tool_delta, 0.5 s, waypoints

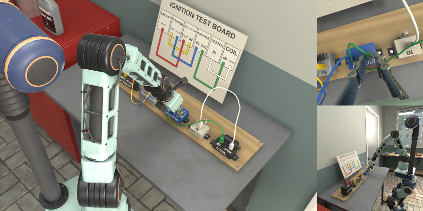R 81 1057 936, 31 89 34, 73 1 -68, 24. Base. Camera 1123, 0 74 68, 100 0 0

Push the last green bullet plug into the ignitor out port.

R474512360504469480500
